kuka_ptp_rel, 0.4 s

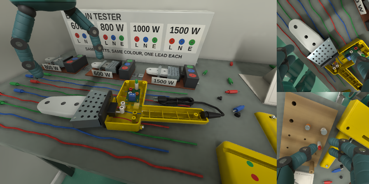R joints 101 96 -116 127 -87 53 113, 328 -338 90, 2 11 -99, -38 92 10, 21, tips 0 -19 145, 12 18 146, -12 19 147. L joints 91 74 -82 123 -86 78 31, 375 216 150, -1 0 -100, 80 -60 0, 110, tips 0 64 146, 12 -63 147, -12 -63 147. Torso joints 481. Base. Head 14 40. Camera 191 20 246, 75 18 -64, 23 -97 0

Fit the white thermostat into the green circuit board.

R: PTP_REL {A1 1.29, A2 -0.19, A3 -1.51, A4 0.11, A5 -0.24, A6 -0.55, A7 0.30}
R: GRIP(21.0)
L: PTP_REL {A1 0.23, A2 0.17, A3 0.15, A4 0.17, A5 0.07, A6 0.11, A7 0.08}
L: GRIP(109.4)
SET_torso({t1 -0.9})
